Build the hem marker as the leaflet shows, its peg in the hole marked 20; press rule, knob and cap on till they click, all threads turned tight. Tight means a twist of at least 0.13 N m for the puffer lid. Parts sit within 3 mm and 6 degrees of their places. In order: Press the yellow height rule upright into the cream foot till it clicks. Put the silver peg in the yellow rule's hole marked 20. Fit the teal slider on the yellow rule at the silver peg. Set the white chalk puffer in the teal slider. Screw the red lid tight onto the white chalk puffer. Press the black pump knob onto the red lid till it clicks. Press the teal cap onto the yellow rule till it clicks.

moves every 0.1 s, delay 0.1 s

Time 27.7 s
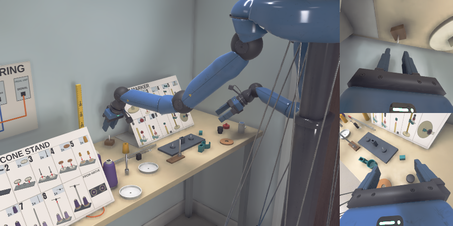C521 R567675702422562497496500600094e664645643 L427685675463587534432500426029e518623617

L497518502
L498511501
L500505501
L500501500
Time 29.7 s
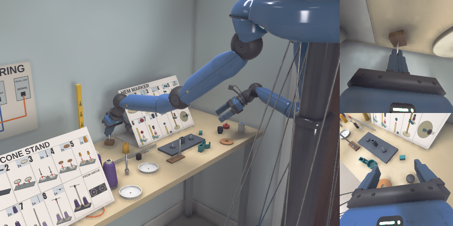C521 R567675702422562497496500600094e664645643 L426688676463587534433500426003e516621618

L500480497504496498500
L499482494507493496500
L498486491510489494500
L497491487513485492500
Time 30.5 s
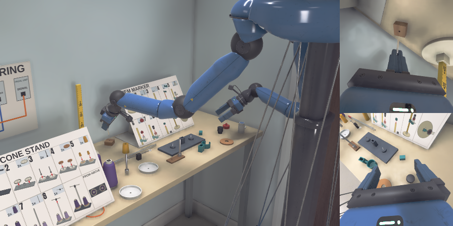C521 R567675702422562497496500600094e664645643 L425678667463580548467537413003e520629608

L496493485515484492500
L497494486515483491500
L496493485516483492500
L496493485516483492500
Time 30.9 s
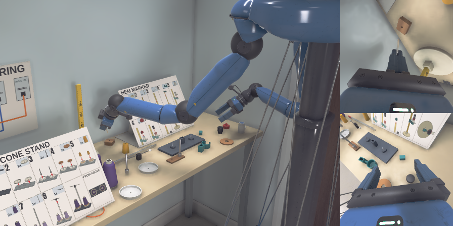C521 R567675702422562497496500600094e664645643 L423675660458571557498562422003e523633602

L496493485515483492500
L497493485515484492500
L496493485515484492500
L496494484515483491500
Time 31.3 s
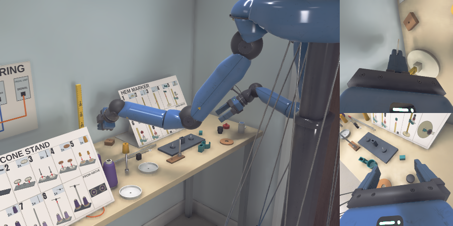C521 R567675702422562497496500600094e664645643 L422672654452564561522576438003e527636597

L496493485515483491500
L496493484515483492500
L496493484516483492500
L496494484516484492500
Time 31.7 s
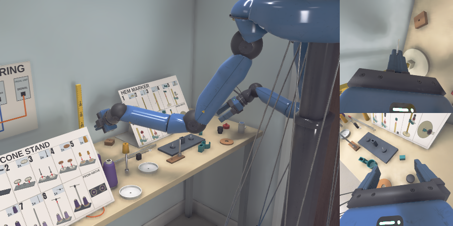C521 R567675702422562497496500600094e664645643 L420669647444556561546583467003e531639594

L495493484515484492500
L496493484515483492500
L496493483515483492500
L496494483515483492500
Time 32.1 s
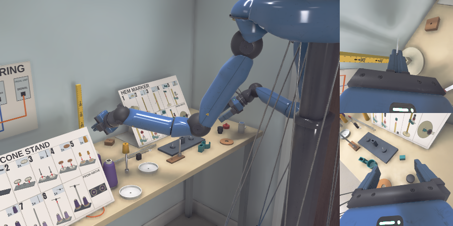C521 R567675702422562497496500600094e664645643 L418666638434548557561579505003e535641592

L496494483515483492500
L496494483515484491500
L496494483515483491500
L495494483515483492500
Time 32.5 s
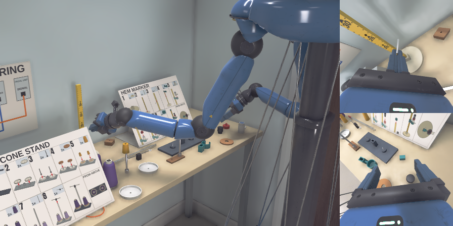C521 R567675702422562497496500600094e664645643 L416663631426545550565565539003e538642590

L495494485514484493500
L496495487513486493500
L495496493509490495500
L493498499505494497500
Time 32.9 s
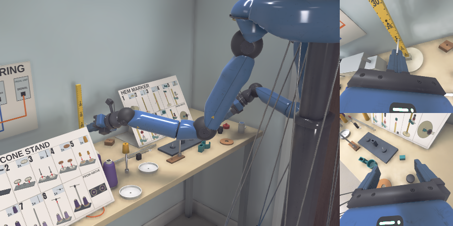C521 R567675702422562497496500600094e664645643 L414661626421543543561552560003e539643590

L494499503503497498500
L496500503
hold
hold
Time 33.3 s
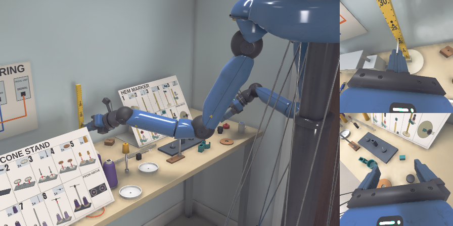C521 R567675702422562497496500600094e664645643 L412661627421544542561550562003e538642590

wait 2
L500500501
hold
L500500501499500500500
L499500502
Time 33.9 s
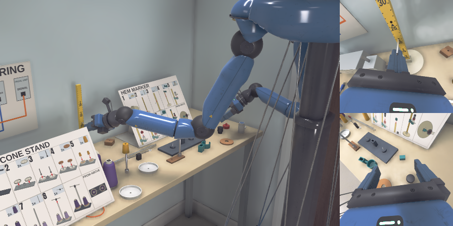C521 R567675702422562497496500600094e664645643 L412661627421544542561550562003e537642590

L498500503
L497500503
L498500503
L498499502
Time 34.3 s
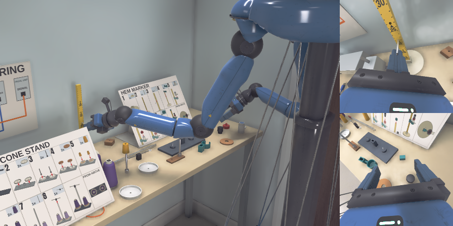C521 R567675702422562497496500600094e664645643 L411662629421544542561550562003e536641591

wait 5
L501499500
hold
hold
L498499502
L495499505
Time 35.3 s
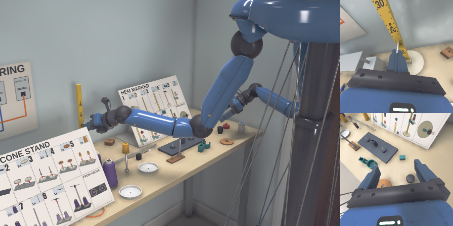C521 R567675702422562497496500600094e664645643 L410662629421544542561550562003e536641591

L493499508
L492499509
L494499507
L496499504500500500524
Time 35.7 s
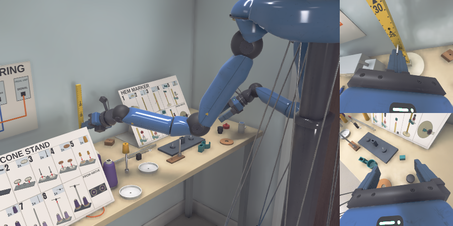C521 R567675702422562497496500600094e664645643 L407661632421544542560550562003e532639593

hold
hold
hold
hold
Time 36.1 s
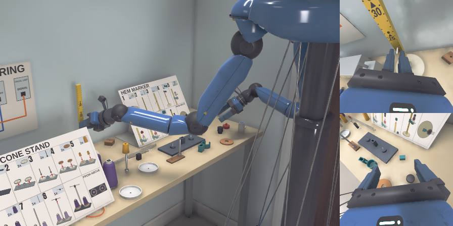C521 R567675702422562497496500600094e664645643 L407661633421544542561550562027e532639593

hold
L500500500
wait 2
R497501494500497500496 L504498498
R493504487500494501486 L509495496
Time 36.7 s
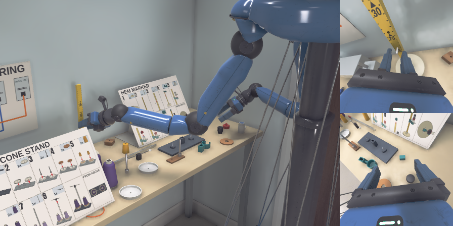C521 R567675702422562496495500600094e664645643 L407661633421544542561550562027e532639593

R488507477500490502500 L517490492
R484509467499486502485 L526484490
R481511461499483502500 L535479494
R480512459500481502496 L539475500
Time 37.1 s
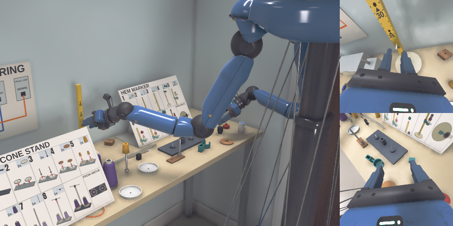C521 R561679690422560482478501598071e665646647 L416656629421544542560550562027e542644591

R481511460499481502500 L540474506
R483510464499483502500 L537476510
R487507474500488502500 L528482510
R492504484500492501500 L518489507
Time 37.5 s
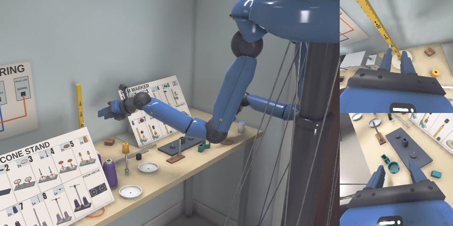C521 R553684673428558462453500588067e663647654 L433645632420544542560550562027e553647590

R496502492 L508495503
L502498501
hold
hold
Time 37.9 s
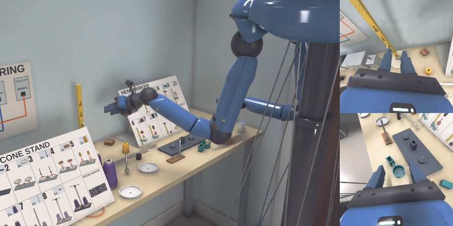C521 R552685670430558459449500586067e662647655 L436643634421544542560550562027e554647590

hold
R498505500500500500497
R496511499499500500495
R494519497
R492524496
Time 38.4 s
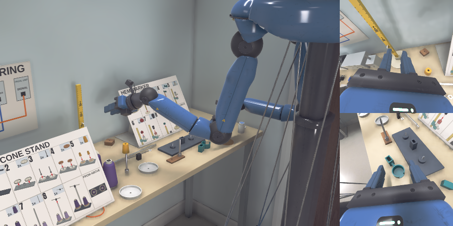C521 R550690670430557458449501586067e661648656 L436643634421544542561550562027e554647590

R493523496
R495520497
R496513498
R498506499
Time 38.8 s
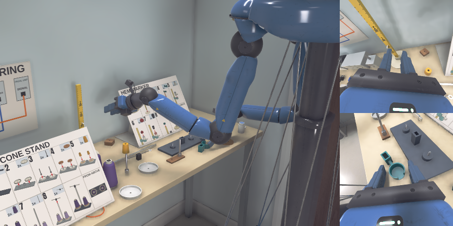C521 R547698668430557458449501586062e659648658 L436643634421544542561550562027e554647590

R500502499
hold
hold
R500500500500500500460
R500500500500500500460
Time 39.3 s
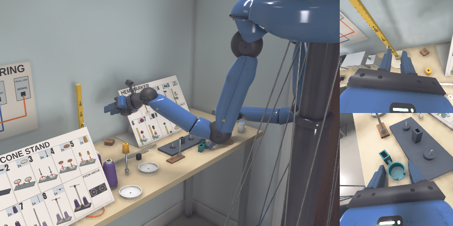C521 R547699668430557458449501586062e659648658 L436643634421544542561550562027e554647590

R500499500500500501460
R500499500500500500460
R500500500500500500490
R500500500500500500490
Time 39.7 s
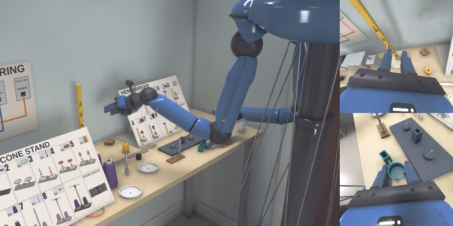C521 R547699668429557458449500586044e659648658 L436643634421544542561550562027e554647590

R500500500500500500490
hold
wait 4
R500497500 L505498495
R500493500 L511496490
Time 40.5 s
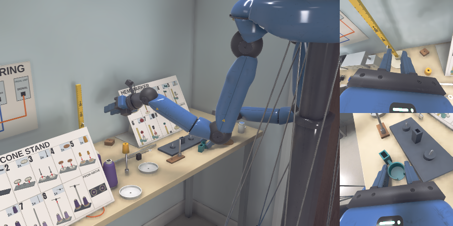C521 R547699668429557458449500586044e659648658 L437643633421544542561550562027e555648590

R498486501 L519494482
R495479502 L526492475
R488472506 L531491470
R480469509 L533490469
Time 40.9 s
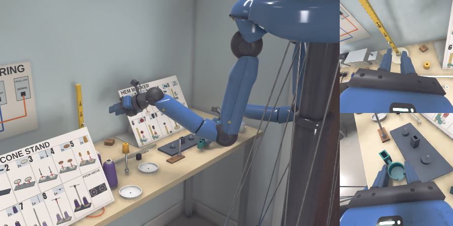C521 R545692669429557458449500586044e657649659 L446640624421544542560550562027e565649586

R473468512 L531491470
R470468513 L528492474
R469467514 L521494481
R469467514 L513496487
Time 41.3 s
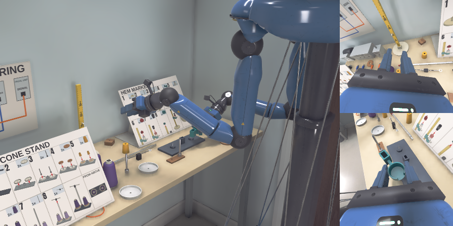C521 R533677674429557458449500586044e645649665 L460636612421544542560550562027e577649585

R471469513 L505498494
R474472512 L501500498
R481480509
R489487505
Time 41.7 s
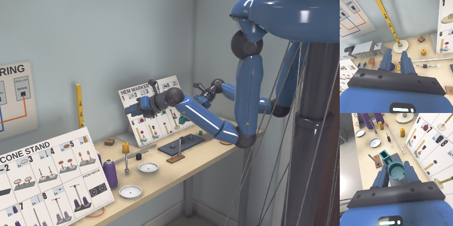C521 R520664680430557458449500586044e632648671 L462636610421544542561550562027e578649585

R495494502
R499498500 L501499500
hold
hold
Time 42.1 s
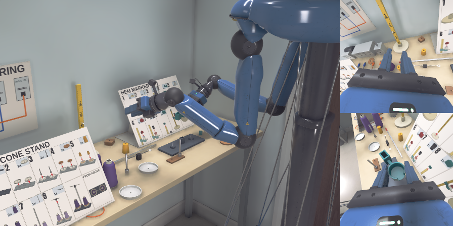C521 R519662680429557458449500586044e630648672 L462635610421544542561550562027e578649585

hold
hold
L500500500
hold
L500500500
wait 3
B499503500
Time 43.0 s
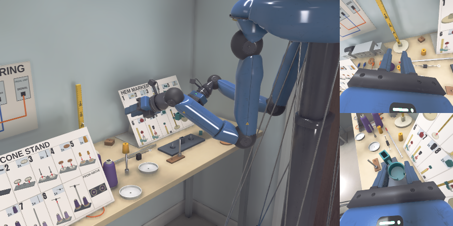C521 R519662680429557458449500586044e630648672 L462636610421544542561550562027e578649585

B498509500
B497516500
B496522500
B495528500
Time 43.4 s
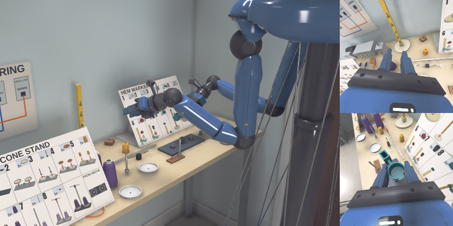C521 R516662675429557458449500586044e627648666 L459635605421544542560550562027e574649579

B494533500
B493537500
B493541501
L500500499 B492545501
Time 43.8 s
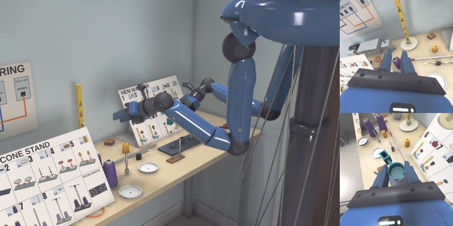C521 R507662661429557458449500586044e618648652 L450635590421544542560550562027e566649565

B491547500
B491549500
B491551500
B490551500
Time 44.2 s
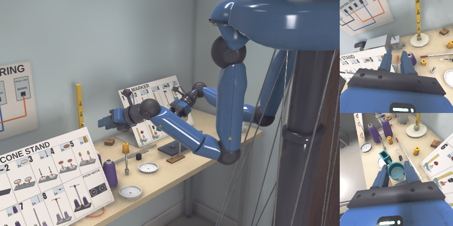C521 R494662641429557458449500586044e606648633 L438636571421544542560550562027e554649546

B490550501
B491549501
B492547500
B492543500
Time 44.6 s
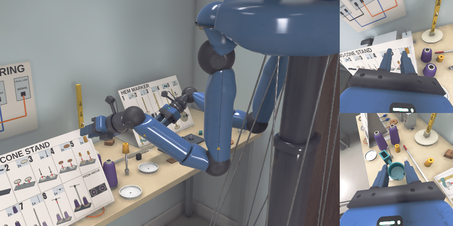C521 R483662622430557458449500586044e594648614 L426636552421544542560550562027e542649528

B493540500
R501499501 B494535500
B494530500
B495525500
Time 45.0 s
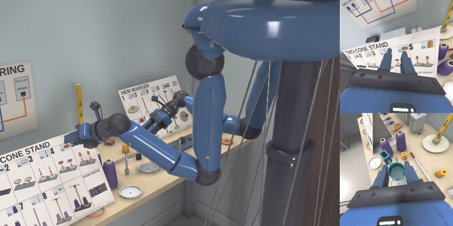C521 R473662607430557458449500586044e586648601 L416636537421544542560550562027e533649514

B497519500
B498513501
hold
hold
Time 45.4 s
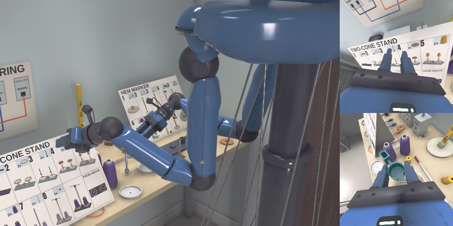C521 R470662603430557458449500586044e582648595 L414636532421544542560550562027e530649508

hold
hold
hold
hold
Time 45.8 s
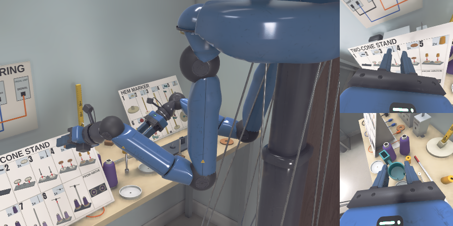C521 R471662604430557458449500586044e582648596 L414636533420544541560550562027e530649509

R496494502
R491487506500501500500
R485478510500503500500
R478470514500504500500
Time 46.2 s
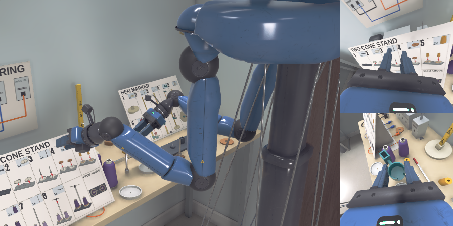C521 R466655607428557460451500587044e578647598 L414636533420544541560550562027e530649509

R474464516500503500500
R472462517500504500500
R472462518501504500500
R471463519501504500500
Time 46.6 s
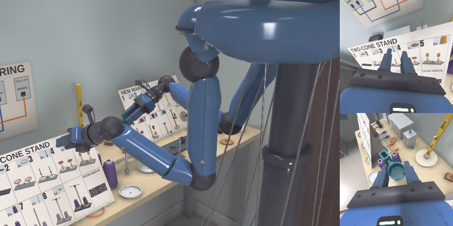C521 R453638614427557464456500590044e563641604 L414636533420544541560550562027e530649509

R470466522500505500500
R468470524500504500500
R467473525500504500500
R466473527500505501500
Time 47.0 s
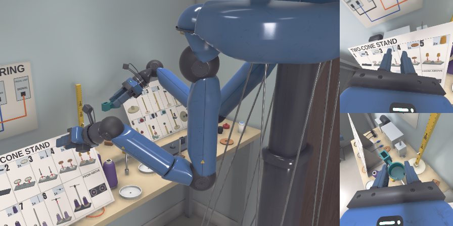C521 R440627623425558468461501592044e548630612 L414636533420544541560550562027e530649509

R466474527500505501500
R466474527501504500500
R467474528501504500500
R467474527500505500500
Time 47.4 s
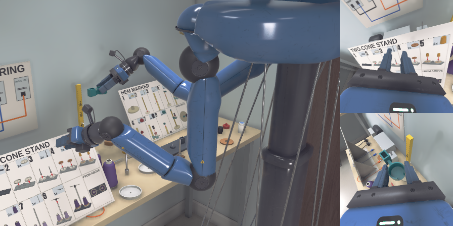C521 R424615635423558473467500594044e534615620 L414636533420544541560550562027e530649509

R469478525500504500500
R473482522501503501500
R481490515501503501500
R490499508
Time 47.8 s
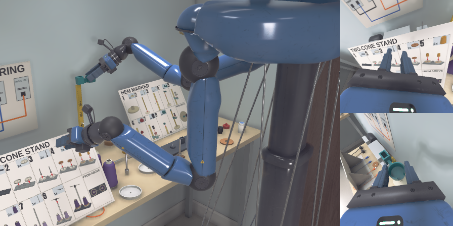C521 R412608645422558477471500596044e526600624 L414636533420544541560550562027e530649509

R496503504500501500500
R499504501
hold
hold
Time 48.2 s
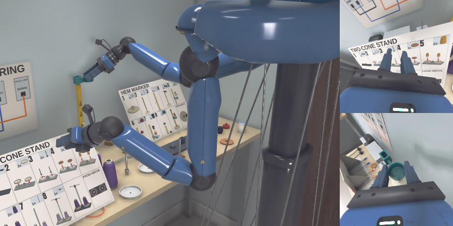C521 R411609646422558477472500596044e525599625 L414636533420544541560550562027e530649509

hold
R500501500
R501501501
R501502502499500501500
R501503502
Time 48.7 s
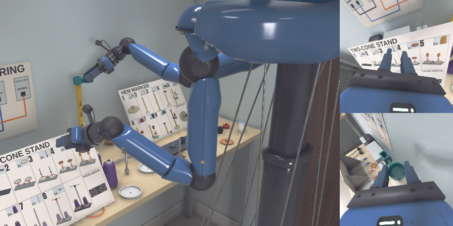C521 R411610646421557477472500596044e526600625 L414636533420544541560550562027e530649509

R501504501
R501504500
R500504500
R500502500
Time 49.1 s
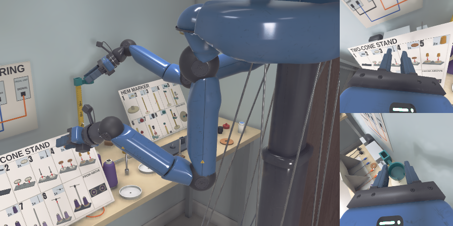C521 R411612646421557477472501596044e526601625 L414636533420544541560550562027e530649509

hold
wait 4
R501499500
hold
hold
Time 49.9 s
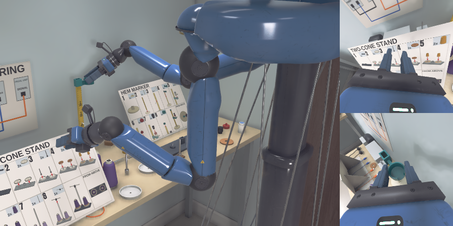C521 R412612646421557477472501596044e526601625 L414636533420544541560550562027e530649509

hold
R500503500
R500507500
R500514500
R500521500
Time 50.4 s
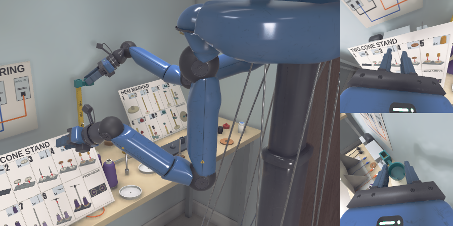C521 R411615646421557477472501596044e527602625 L414636533420544541560550562027e530649509

R501529500
R501534500
R500536500
R500537500
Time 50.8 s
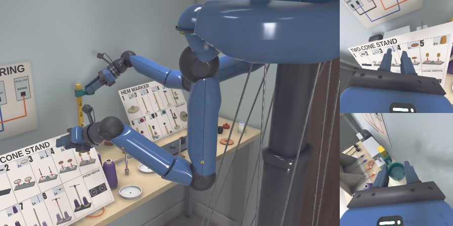C521 R411630646421557477472501596044e529605624 L414636533420544541560550562027e530649509

R500537500
R501536500
R501533500
R501529500
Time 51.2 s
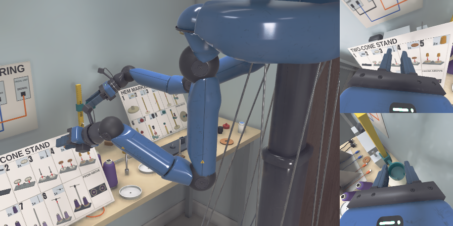C521 R412646646421557477472501596044e529606624 L414636533420544541560550562027e530649509

R500521500
R500514500
R501508500
R501505500500500500517
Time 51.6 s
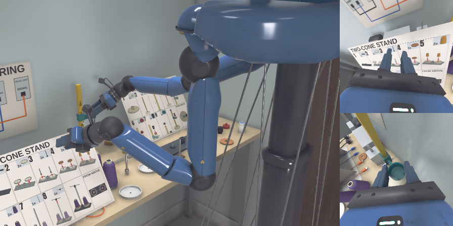C521 R412653646421557477472501596044e528604624 L414636533420544541560550562027e530649509

hold
hold
hold
hold
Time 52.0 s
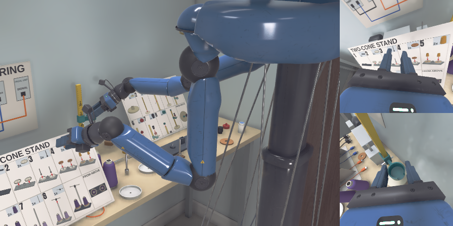C521 R412654646421557477472501596061e528603624 L414636533420544541560550562027e530649509

hold
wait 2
R503497500
R508494502
R517488505
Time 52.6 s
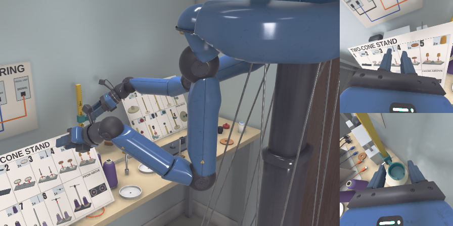C521 R413653646421557477472501596061e530607624 L414636533420544541560550562027e530649509

R525483507
R534485510500502500500
R540491512500504501500
R545499514500505501500
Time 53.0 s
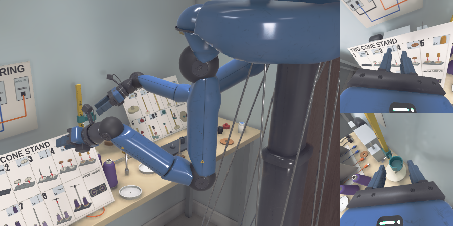C521 R427647651420557480476500597061e542622622 L414636533420544542560550562027e530649509

R547506516500505501500
R548509517500506501500
R548509517500506501500
R548509516500506501500
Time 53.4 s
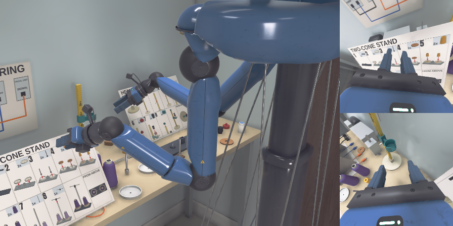C521 R446649658418556487484499599061e559635619 L414636533420544542560550562027e530649509

R548510516500507501500
R548510517500507501500
R548509517500506501500
R548509517500506501500
